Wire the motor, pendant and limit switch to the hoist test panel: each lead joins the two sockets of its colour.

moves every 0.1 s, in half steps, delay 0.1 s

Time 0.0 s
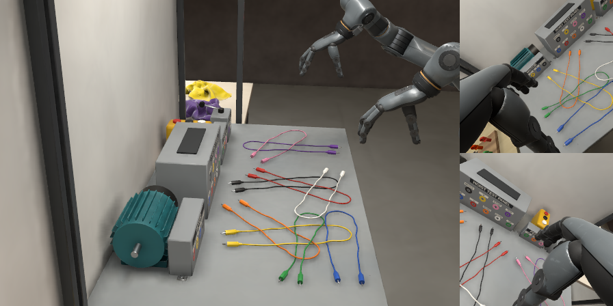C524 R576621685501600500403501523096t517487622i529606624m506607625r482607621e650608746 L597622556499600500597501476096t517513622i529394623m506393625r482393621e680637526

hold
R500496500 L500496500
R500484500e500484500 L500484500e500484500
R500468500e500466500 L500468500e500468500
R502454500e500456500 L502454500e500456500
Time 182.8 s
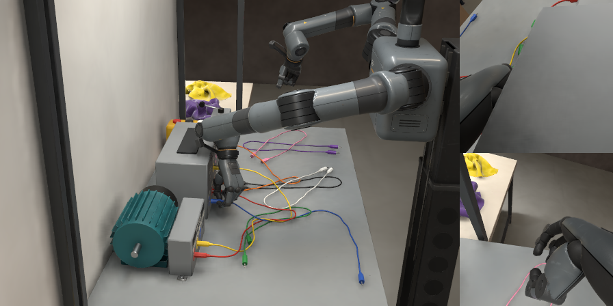C524 R551661776463593498538517591010t517528608i526564609m506544575r487540567e642586773 L495702619465593505441474577000t511463605i525446608m506455563r486457556e545614576

L484500503t510478488i498523483
L480500504t511478488
L480500504
L482500504
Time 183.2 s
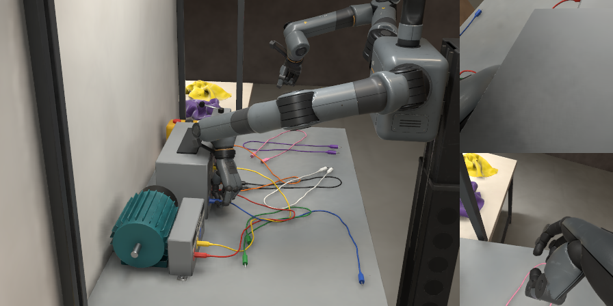C524 R551661776463593498538517591010t517528608i526564609m506544575r487540567e642586773 L493702619464593503438473574000t509461605i525446609m506455563r486457556e544615578

hold
Li498524482
hold
hold
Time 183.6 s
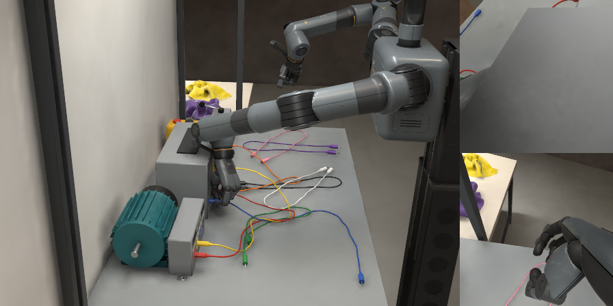C524 R552661776463593498538517591010t517528608i526564609m506544575r487540567e641586773 L493702619464593503438473574000t508460604i525446609m506455563r486457556e544615579

L490500501500510500500
L496500498500518500500
L502500498500520500500
L504500500500516500500
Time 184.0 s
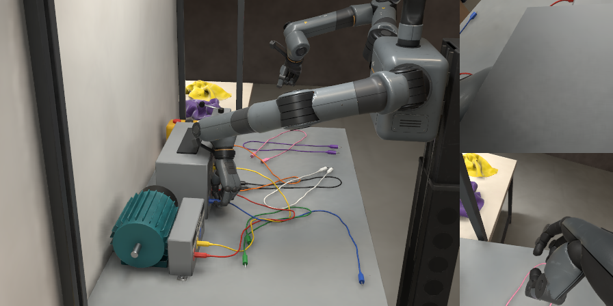C524 R552661776463593498538517591010t517528608i526564609m506544575r487540567e642586773 L493702619464593505443473577000t508460605i525446609m506455563r486457556e544614577

L502500500500510498500
hold
L502500502
L502500502500502500500
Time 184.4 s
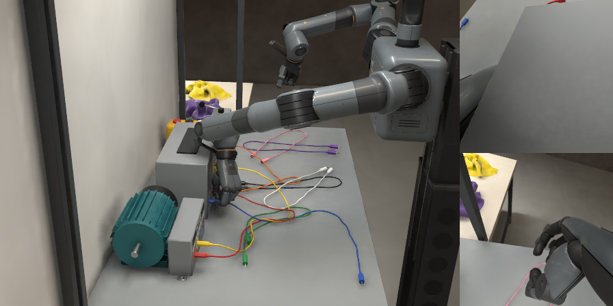C524 R551661776463593498538517591010t517528608i526564609m506544575r487540567e642586773 L494702619464593508448473581000t509461605i525446610m506455563r486457556e544613576

hold
Lt509483491i498520486
Lt503494497i499507496
Lt500501500i500499500
Lt500501500
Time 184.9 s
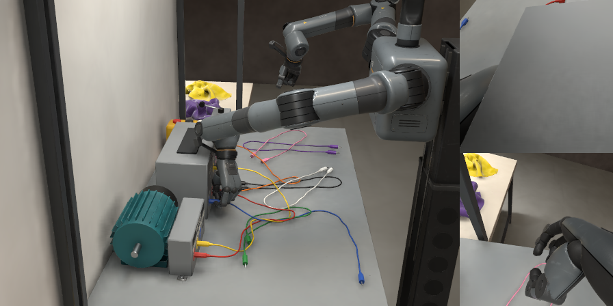C524 R551661776463593498538517591010t517528608i526564609m506544575r487540567e642586773 L494702619464593508448473581000t508462606i525445610m506455563r486457556e545613576

Lt501501500i500498500
L500500500t501502499i500498499
Lt502505500i501494499m500500502r500501502
Lt505511502i501490498m500501505r500501505
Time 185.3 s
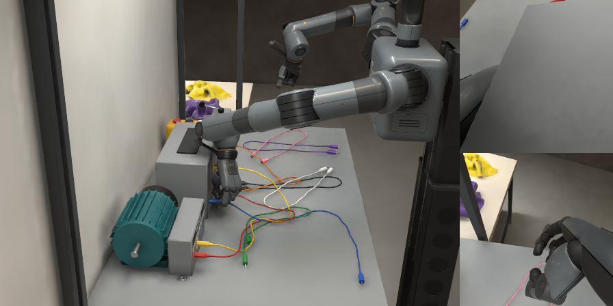C524 R551661776463593498538517591010t517528608i526564609m506544575r487540567e642586773 L494702619465593508449473582000t509465606i525442610m506455563r486457556e545613576

Lt507509502i501492499m500502507r500501505
Lt506504501i500496499m500501508r500501505
Lt505500500i500501500m500500506r500501505
L498498498t505500501r500501504
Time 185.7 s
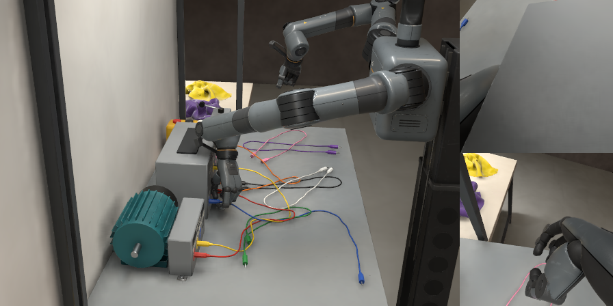C524 R551661776463593498538517591010t517528608i526564609m506544575r487540567e642586773 L494702619465593508449474582010t513472607i526434609m506457570r487458562e545613576

L504496498t505500501m500500502r500501504
L524486496t505501501r500501502
L548472493m500500501
L577458491500494500500t500501500
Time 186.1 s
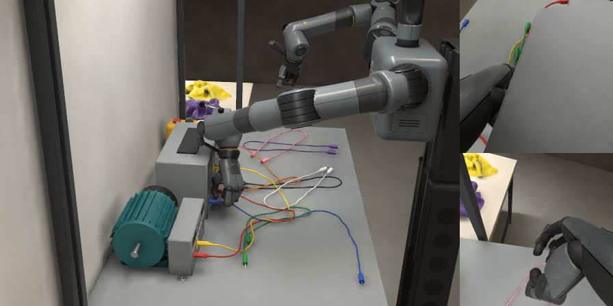C524 R551661776463593498538517591010t517528608i526564609m506544575r487540567e642586773 L496701619464593508449473582009t519472608i526436609m506456574r487460566e545612574

L599452483498486500500t498500500
L605462464496476498500
L601480446494466497500
L596494433494458497500t499500500
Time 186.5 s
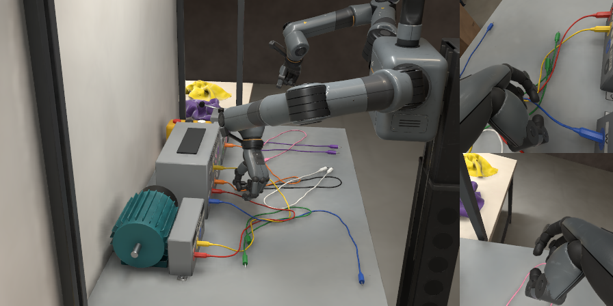C524 R551661776463593498538517591010t517528608i526564609m506544575r487540567e642586773 L516692614463593503442474577010t518472608i526436609m506456575r487460567e549605563

L589502423494454497500
L585506422494450497500
L581506422491450495500
L579508422491450495500
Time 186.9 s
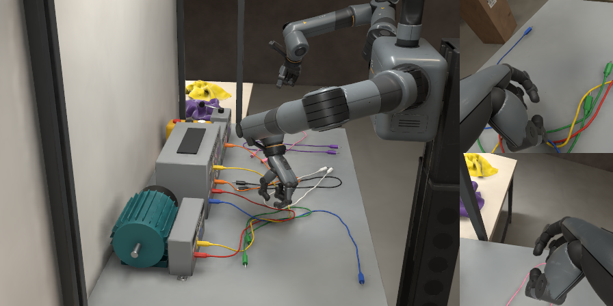C524 R551661776463593498538517591010t517528608i526564609m506544575r487540567e642586773 L535691598466593488419478554010t517472608i526436609m506456575r487460567e559604549

L581508422493448495500e559484448
L579506422493448493500
L577506422493450493500
L579510422495452492500
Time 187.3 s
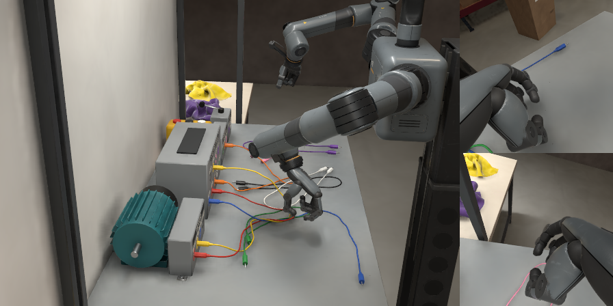C524 R551661776463593498538517591010t517528608i526564609m506544575r487540567e642587773 L555693578480593470403484516010t517472608i526436609m506456575r487460567e576600535

L579510422495454492500
L581514420497456492500
L579518420497460494500
L572520429497466494500
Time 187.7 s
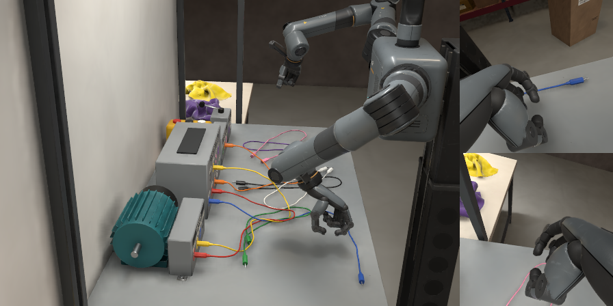C524 R551661776463593498538517591010t517528608i526564609m506544575r487540567e642587773 L571696563494593464402489487010t517472608i526436609m506456575r487460567e590596529

L561520440498474496500
L544518456500486498500
L529512469
L515506487
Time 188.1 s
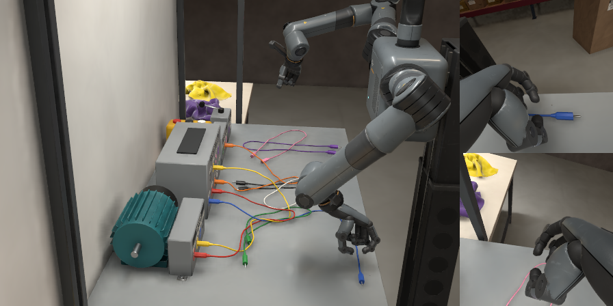C524 R551661776463593498538517591010t517528608i526564609m506544575r487540567e642587773 L585700549504593463406491467010t517472608i526436609m506456575r487460567e602591526

hold
L500500500
hold
L498502498
L497516486
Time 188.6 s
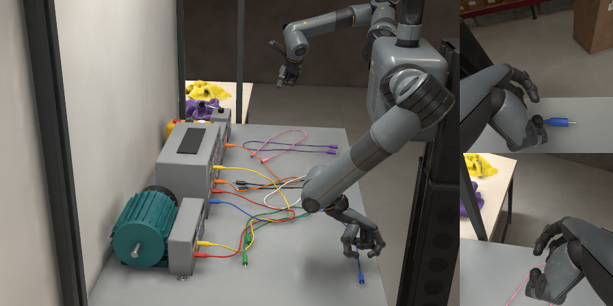C524 R551661776463593498538517591010t517528608i526564609m506544575r487540567e642587773 L587701547504593463406491468010t517472608i526436609m506456575r487460567e603591526

L498532476
L498540476500498500500
L498538482
L499532490
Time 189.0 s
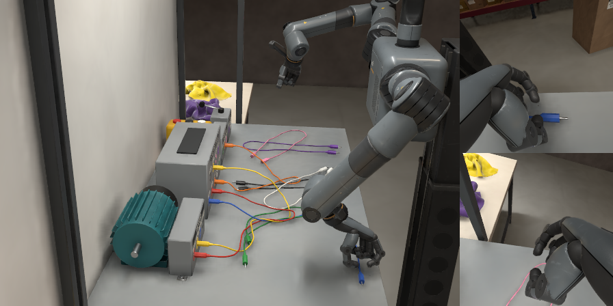C524 R551661776463593498538517591010t517528608i526564609m506544575r487540567e642587773 L586707544505593463406491467010t517472608i526436609m506456575r487460567e601593526

L500524496
L500518500
L500512500
hold
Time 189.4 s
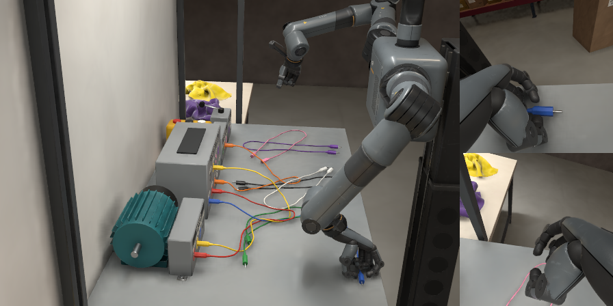C524 R551661776463593498538517591010t517528608i526564609m506544575r487540567e642587773 L586712542505593463406491467010t517472607i526436609m506456575r487460567e598597526

hold
L500506500i500499501
hold
Lt500498501i500502501
Lt500496501i500504501
hold
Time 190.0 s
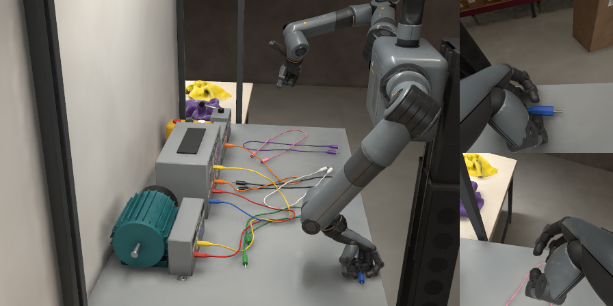C524 R551661776463593498538517591010t517528608i526564609m506544575r487540567e642587773 L586712542505593463406491467009t518472607i525436608m506456575r487460567e597597526

Lt499496500i499504500
Li499505500
hold
Lt499503501i500500501
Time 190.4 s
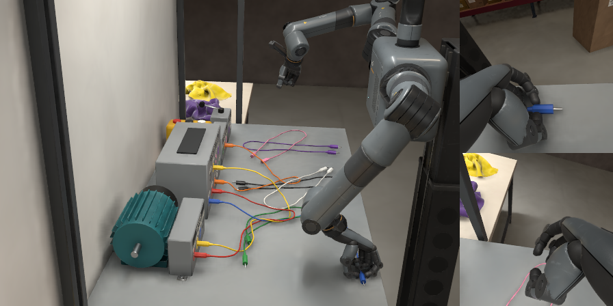C524 R551661776463593498538517591010t517528608i526564609m506544575r487540567e642587773 L586712542505593463406492467003t518468607i525442608m506456575r487460567e597597526

Lt500493497i499508496m500500499r500500499
Lt502483492i499516490m500500497r500500497
Lt503476488i498521485
Lm500500497r500500497
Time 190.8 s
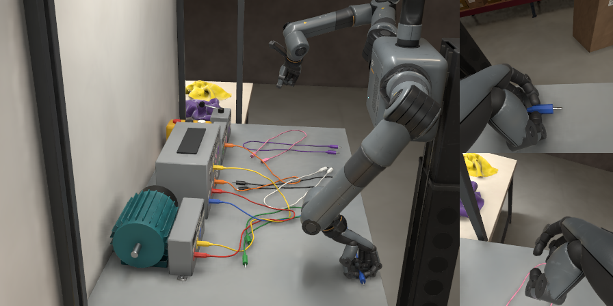C524 R551661776463593498538517591010t517528608i526564609m506544575r487540567e642587773 L586713542505593463406491467000t518467606i525445607m506456573r487460565e597597526

Lm500500497r500500497
Lm500500497r500500497
Lt504478489i498520487m500500497r500500497
Lm500500497r500500497
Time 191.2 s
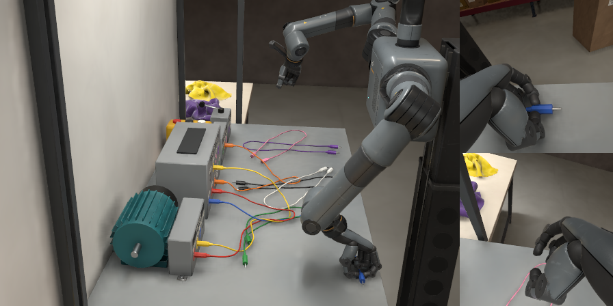C524 R551661776463593498538517591010t517528608i526564609m506544575r487540567e642587773 L586713542504593463406491467000t517466605i525445607m506456569r487460561e597597526

L500500502
L500484502t505477488m500500497r500499497
L496464504500504500500i498521485m500500497
L479440510498514500500t507478489i499520486
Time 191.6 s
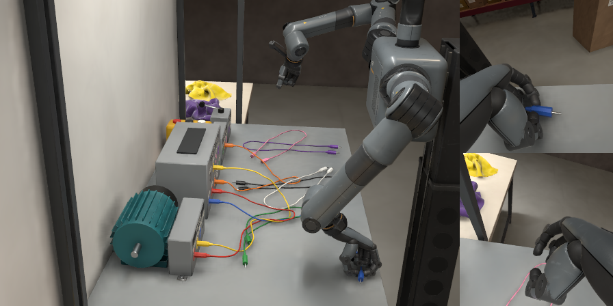C524 R551661776463593498538517591010t517528608i526564609m506544575r487540567e642587773 L586710542504593463406491467000t514465606i525445608m506456566r487459558e598596526

L458430520498528502500t506483491i499517489m500500497r500499498
L435438530500540504500t506487494i499513492
L419454536500548504500t506486494i499514492m500499498r500499499
L411472539500554504500t506484492i499516490m500499500r500499500e447512511
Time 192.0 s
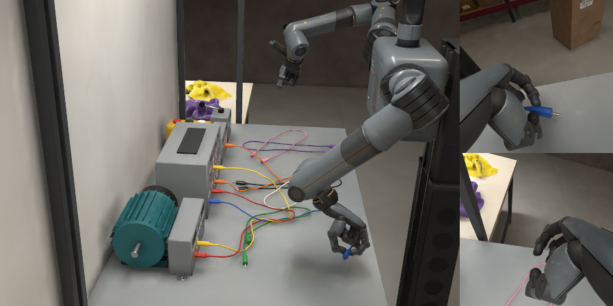C524 R551661776463593498538517591010t517528608i526564609m506544575r487540567e642587773 L573696548491593464401488495000t514465607i525445609m506456563r487458556e599592527

L409486539502558504500t506481490i498518488
L411494539502558504500
L415498538502558504500t506486493i499514491m500499499r500499499
L415500536504558504500t505490496i499510494
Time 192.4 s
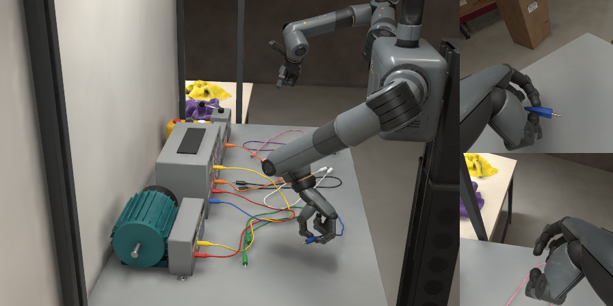C524 R551661776463593498538517591010t517528608i526564609m506544575r487540567e642587773 L553694557475593473408486537000t513465606i525445609m506455563r486457556e586596530

L415502536504560504500
L411504537504560504500t505488495i499511493m500501501r500500501
L409504535504558504500t505485493i499514491
L407504533504554504500t506482491i499516489e464504522
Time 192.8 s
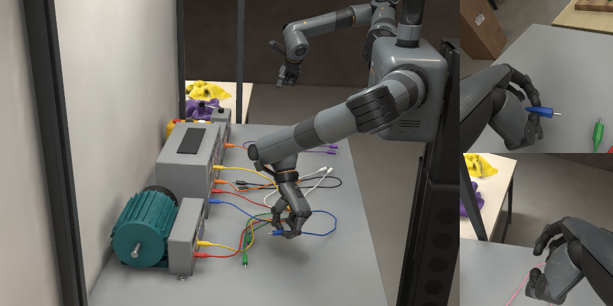C524 R551661776463593498538517591010t517528608i526564609m506544575r487540567e642587773 L535694565465593488430483569000t514466607i525445609m506455562r486457556e579598533

L403506531506552503500t506480489i499518487e464502524
L396510526504548502500t507478487i499519485e462506526
L395514520504538500500t507477486i498521483
L405520513502522502500
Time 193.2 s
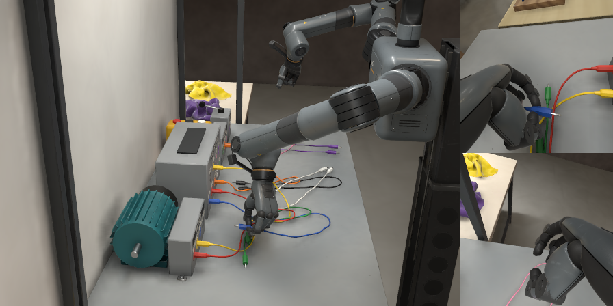C524 R551661776463593498538517591010t517528608i526564609m506544575r487540567e642587773 L513696572463593504460480589000t513465606i525445608m506455563r486457556e570599539

L424526507i498521484
L450526505
L470522503
L488514499t509480489i498520486
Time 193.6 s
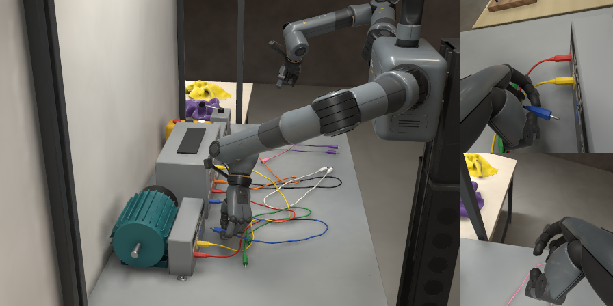C524 R551661776463593498538517591010t517528608i526564609m506544575r487540567e642587773 L498702574463593507466479592000t511464606i525445608m506455563r486457556e562605546

L498504498500500500500t509484492i499516489m500499499r500500499
L502500498t508488495i499513492m500499498
Lt508491496i499510494m500499499
hold
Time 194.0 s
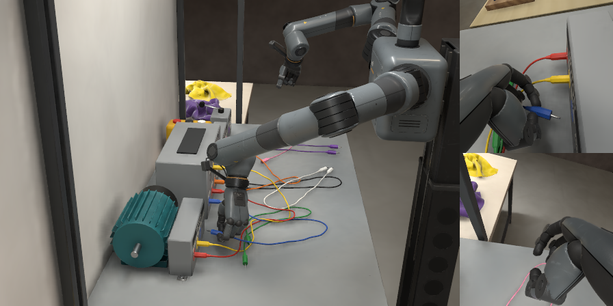C524 R551661776463593498538517591010t517528608i526564609m506544575r487540567e642587773 L497702574463593507466479592000t513465607i525445609m506454562r486457555e561606546

Lt506489495m500501501
hold
hold
L496500500500494500500
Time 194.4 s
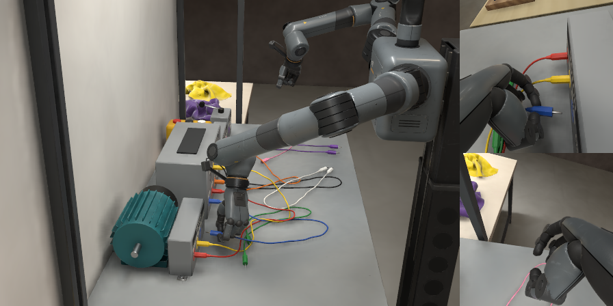C524 R551661776463593498538517591010t517528608i526564609m506544575r487540567e642587773 L498702574463593507466479592000t515466607i525445609m506455562r486457555e561606546

L492500501500490498500
L488500501500490498500
L486500501500492498500
L488500501
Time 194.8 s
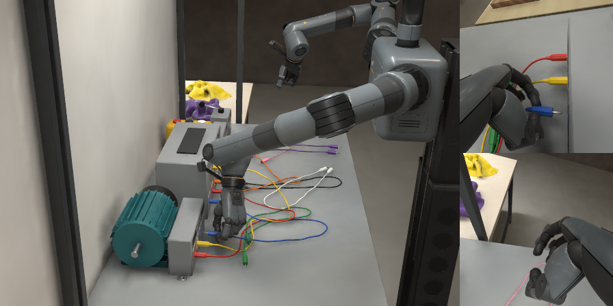C524 R551661776463593498538517591010t517528608i526564609m506544575r487540567e642587773 L495702574464593505459480589000t515466607i525445609m506455562r486457555e559607549

L488500499
L490500501
L492498501
L494498501
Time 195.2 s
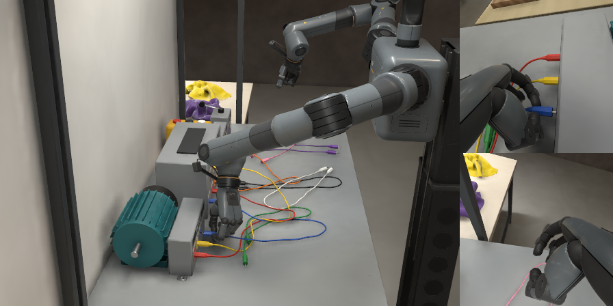C524 R551661776463593498538517591010t517528608i526564609m506544575r487540567e642587773 L493702574464593504459480589000t515466607i525445609m506455562r486457555e558608550

hold
Lt504486494i499513492m500500501r500500501
Lt505484492i499515490
Lt506480489i499518487
L494500501500492500500t506478488i498520485
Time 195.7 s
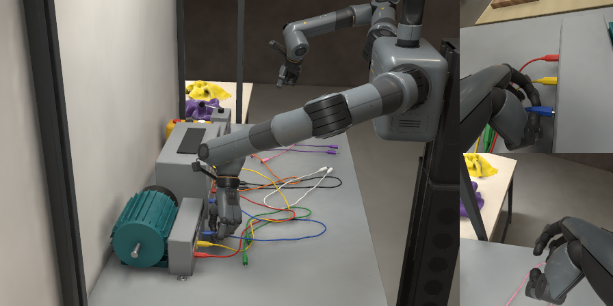C524 R551661776463593498538517591010t517528608i526564609m506544575r487540567e642587773 L493702574464593504459480589000t514465607i525445609m506455563r486457556e558608550

L490500503500484500500t507477486i498521483
L486500505500482500500
L484500505500484500500
L484500505500486500500t509479488
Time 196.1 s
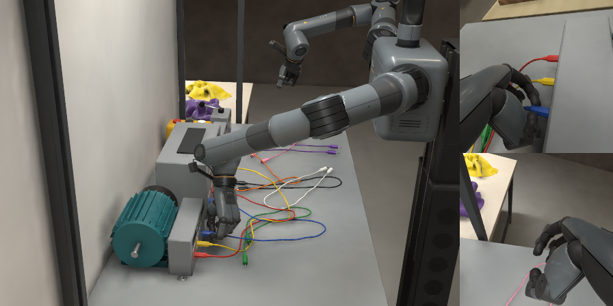C524 R551661776463593498538517591010t517528608i526564609m506544575r487540567e642587773 L492702574464593501451480585000t512464606i525445608m506455563r486457556e557609552

L484500505500490500500
L482500504
L480500504
L480500504
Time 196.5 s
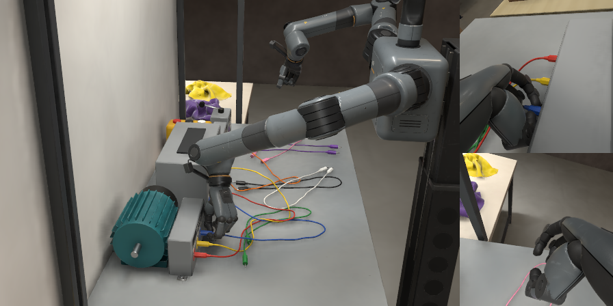C524 R552661776463593498538517591010t517528608i526564609m506544575r487540567e642587773 L490702574464593498444480581000t511462605i525445608m506455563r486457556e555611555

L478500504
hold
hold
R496502500 L482500504
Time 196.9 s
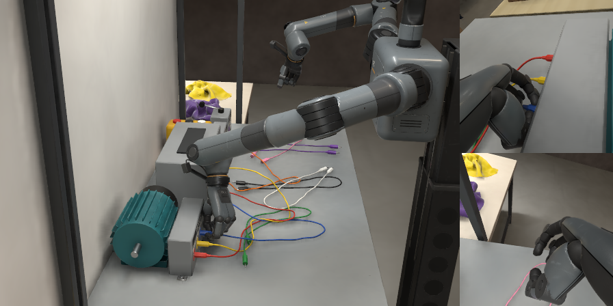C524 R552661776463593498538517591010t517528608i526564609m506544575r487540567e642587773 L489702574464593498444480580000t509461604i525445608m506455563r486457556e554611556

hold
L484500503502502502500
L490500503502510502500
L496500500500518500500
R494502501 L500500498500520500500
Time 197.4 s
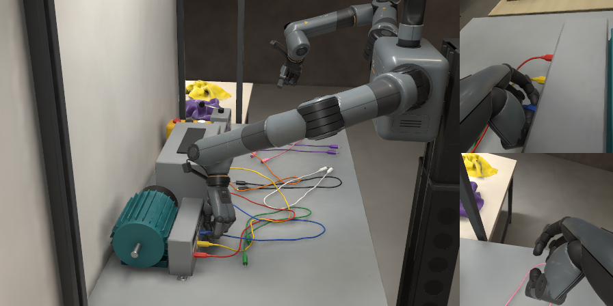C524 R552661776463593498538517591010t517528608i526564609m506544575r487540567e642587773 L489702574463593499446479582000t509461604i525445608m506455563r486457556e555611555

L504500500500516500500
L502500500500510498500
hold
R498500500 L502500500
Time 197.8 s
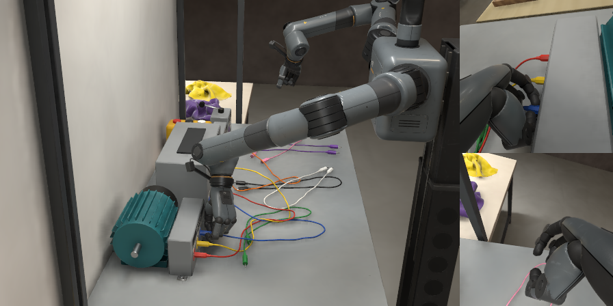C524 R551661776463593498538517591010t517528608i526564609m506544575r487540567e642587773 L489702574464593503455480587000t511462605i525445608m506455563r486457556e556609552

hold
R500502496500502500500 Lt508485492i499517489
R508510475500514500500 Lt503495498i500506497
R517520452500528500500 Lt500501500i500499500
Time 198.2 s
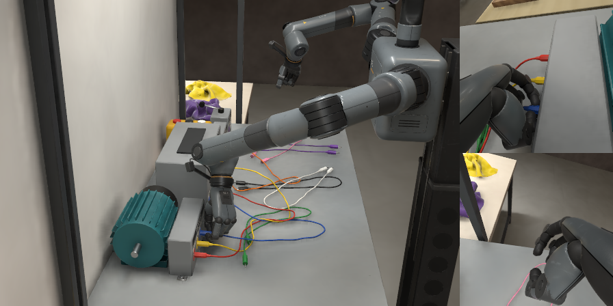C524 R551662775463593499540517590010t517528608i526564609m506544575r487540567e640586774 L489702574464593503456480587000t511462605i525445609m506455563r486457556e556609552

R522530434502544500500 L502500500t500501500
R525536423502556500500 L508498499t500501499i500498499
R525536421502562498500 L524488498t500501499i500498499
R525534423502564498500e389492491 L546472496t501505500i500494499m500500502r500501502
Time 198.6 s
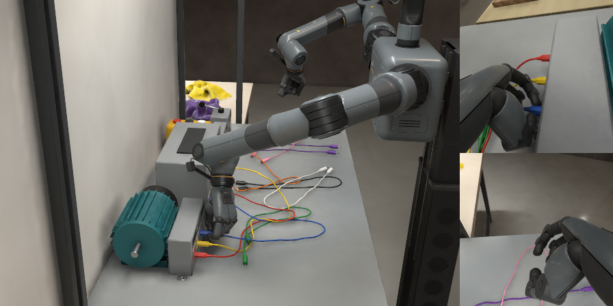C524 R556667763464593510564516575010t517528608i526564609m506544575r487540567e627585775 L490702574464593503456480587000t510465606i525443609m506455563r486457556e557609552

R523532427502566498500e394496484 L575456491500502502500t504507501i501493500m500501506r500502505
R522528432502566498500e408508481 L593444483500504500500t505506502m500502507r500503506
R522530432502566498500e422514481 L591432465500510500500t505503502m500501507r500502507
R520530434500566498500e438518482 L575424447498516500500m500500506r500501505
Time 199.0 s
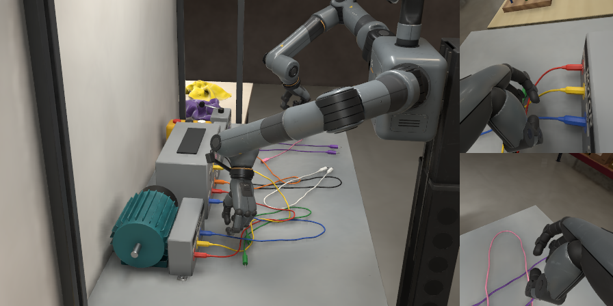C524 R562675746477593530594513531010t517528608i526564609m506544575r487540567e600585771 L507692571463593504458480589009t514471606i526436608m506457569r487459561e571598539

R518530434500568498500 L562420430496520500500r500500504
R518530436500566498500 L551420423496520500500t501500500
R516530436500566498500 L545418419498518500500
R516530436498566500500 L541420420498518500500m500500501
